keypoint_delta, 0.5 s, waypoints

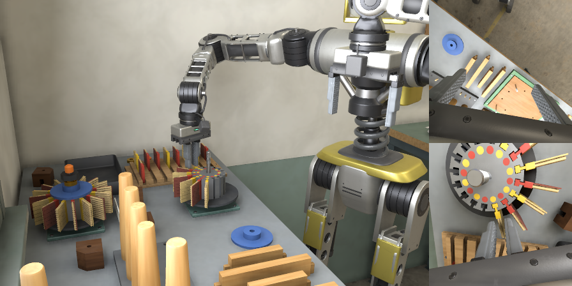R -67 480 1224, 0 100 0, -74 0 -67, 15. L 280 225 832, 0 100 0, 69 0 -73, 110. Base. Camera 585, 0 32 95, 100 0 0

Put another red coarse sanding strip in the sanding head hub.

R415483548505500495496499506 L500500500 B500500500
